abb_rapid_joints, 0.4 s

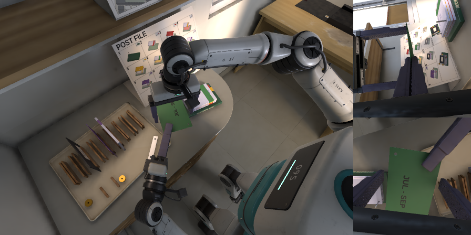R joints 116 -5 -103 54 -60 94 -95, 505 46 1005, 0 0 -100, 47 88 0, 117. L joints 7 12 7 124 81 -66 47, 485 90 991, 54 -84 0, 0 0 -100, 1. Torso joints 280. Camera 329 249 1507, 28 -36 -89, -72 -69 5
T_ROB_R: MoveAbsJ [116.1,-5.0,-103.3,53.9,-59.9,93.6,-95.4], vmax, fine, tool0;
T_ROB_R: g_MoveTo 117.0;
T_ROB_L: MoveAbsJ [7.4,11.9,7.0,123.5,80.8,-65.5,46.8], vmax, fine, tool0;
T_ROB_L: g_MoveTo 1.2;
Set_torso [279.8];

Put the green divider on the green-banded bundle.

T_ROB_R: MoveAbsJ [115.6,-4.8,-103.5,54.6,-60.2,92.9,-95.1], vmax, fine, tool0;
T_ROB_L: g_MoveTo 0.0;
